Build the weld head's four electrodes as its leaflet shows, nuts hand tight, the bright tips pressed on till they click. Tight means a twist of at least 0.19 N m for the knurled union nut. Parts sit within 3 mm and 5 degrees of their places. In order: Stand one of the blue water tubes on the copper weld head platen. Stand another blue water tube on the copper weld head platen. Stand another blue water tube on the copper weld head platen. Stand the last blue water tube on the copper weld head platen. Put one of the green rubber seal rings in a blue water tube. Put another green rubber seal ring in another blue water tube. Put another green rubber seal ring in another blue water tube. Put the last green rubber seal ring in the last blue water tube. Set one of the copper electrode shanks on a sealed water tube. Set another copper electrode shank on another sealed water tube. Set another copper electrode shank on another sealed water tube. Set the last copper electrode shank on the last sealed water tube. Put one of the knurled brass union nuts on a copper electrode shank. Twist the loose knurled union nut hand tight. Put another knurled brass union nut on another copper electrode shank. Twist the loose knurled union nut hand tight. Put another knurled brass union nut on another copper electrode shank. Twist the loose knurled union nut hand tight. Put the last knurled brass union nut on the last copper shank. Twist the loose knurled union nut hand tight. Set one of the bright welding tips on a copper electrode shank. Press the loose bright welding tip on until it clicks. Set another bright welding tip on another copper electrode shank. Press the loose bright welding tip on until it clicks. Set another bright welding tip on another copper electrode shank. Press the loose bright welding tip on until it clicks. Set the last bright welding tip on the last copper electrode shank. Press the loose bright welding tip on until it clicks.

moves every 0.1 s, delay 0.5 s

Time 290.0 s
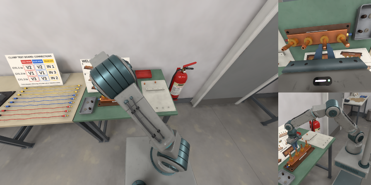C550 R450637374500600500400500494015e486544302 E498550

R500482500
R500485500
hold
hold
R500501500500500500470
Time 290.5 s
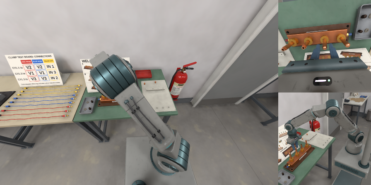C550 R450637374499600500400499494030e487544301 E498550

hold
hold
hold
hold
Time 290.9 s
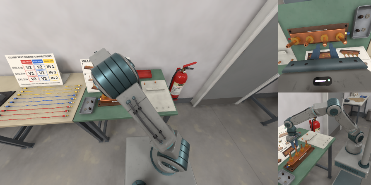C550 R450631374499600500400499494030e488543300 E498550

R500503500
R500506500
R500508500
R501508500
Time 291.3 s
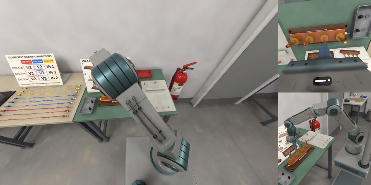C550 R450632374499600500400499494000e488543300 E498550

R501511500
R500514500
hold
hold
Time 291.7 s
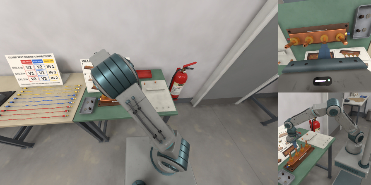C550 R450633374499600501400499494000e488543301 E498550

hold
R500503500
R500496500499500499530
R501495500
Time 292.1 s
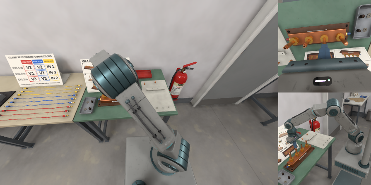C549 R450634375499600501400499494000e487543302 E498550

hold
hold
R499501500
R500508500
R500515500
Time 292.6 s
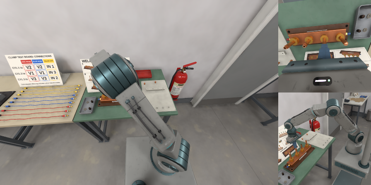C550 R450633374500600500400500494018e488543301 E498550

R500514500
R500507500
hold
hold
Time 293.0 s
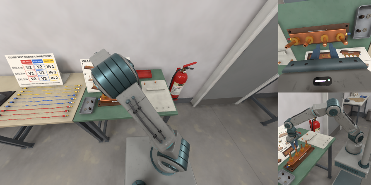C550 R450633374500600500400500494030e488543301 E498550

R500500500500500500470
hold
hold
hold
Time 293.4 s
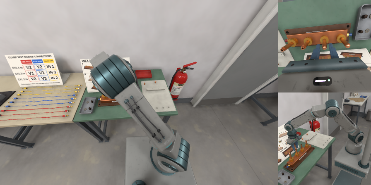C550 R450638374500600500400500494030e487545302 E498550

hold
hold
R500498500
R500497500
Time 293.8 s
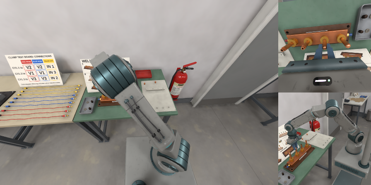C550 R450638374500600500400500494015e487545302 E498550

hold
hold
R500497500500500501515
Re498500497
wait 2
R501497500
R501489500
R504482502
R509480507
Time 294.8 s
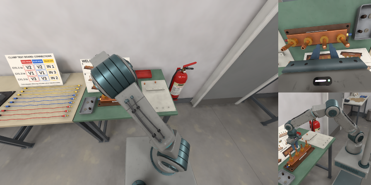C550 R450637374499600500400499494030e486544302 E498550

R520485515
R532493524
R540500530
R543505532
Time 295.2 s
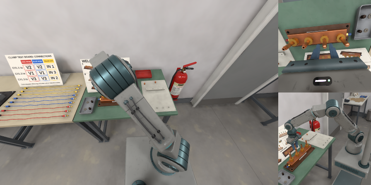C550 R450634374499600500400499494030e488543301 E498550

R543508532
R542510532
R542512531
R542513531
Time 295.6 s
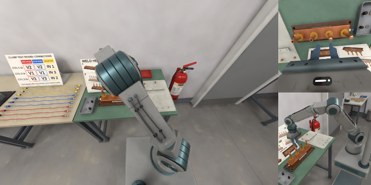C550 R458629380499600500400499494030e491542304 E498550

R541515531e508513525
R541517531e508516526
R540519530
R540520529
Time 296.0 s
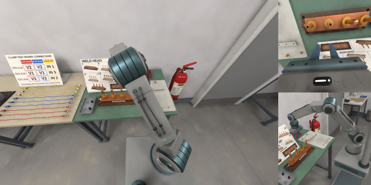C550 R477632394499600500400499494030e496544313 E498550

R538524528
R536528527
R532531524
R526532519
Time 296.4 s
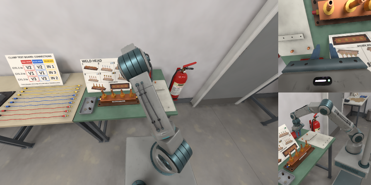C550 R494639407499600500400499494030e500550325 E498550

R516529512
R508521505
R502512501
R501505500
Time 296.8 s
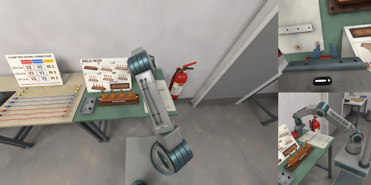C550 R511649419499600500400499494030e507559337 E498550

hold
hold
hold
hold
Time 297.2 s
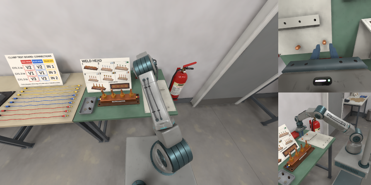C550 R518661425499600500400499494030e510567344 E498550

R500507500
R499514500
R500517500
R500515500
R500510500
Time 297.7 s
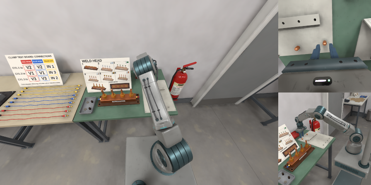C550 R519662425499600500400499494030e510567345 E498550

R500505500
hold
hold
R500500500500500500470
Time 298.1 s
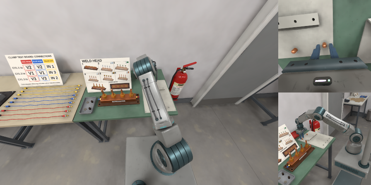C550 R519668425499600500400499494030e510570347 E498550

hold
hold
hold
R500499500
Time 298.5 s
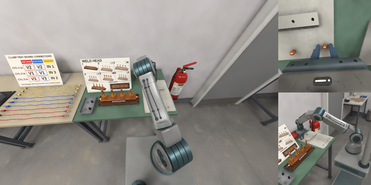C550 R519669425499600500400499494030e510571347 E498550

R499492500
R498483498
R492472492e492483486
R484465484
R476463476
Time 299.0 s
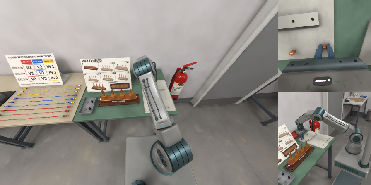C550 R519669425499600500400499494015e510571347 E498550

R472466472500500499500
R469469470
R466472468
R466474467
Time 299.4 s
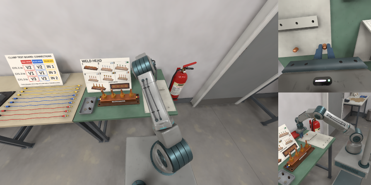C550 R515659422499600500400499494015e508564341 E498550

R466475466
R465477466
R464479466
R464481465
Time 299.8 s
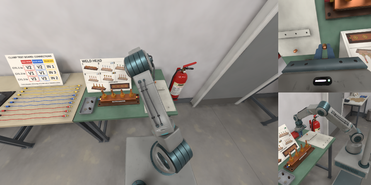C550 R502646409500600501400500494015e502552328 E498550

R464482465
R466486467e494490473
R470492471e494494478
R479499480e495497486
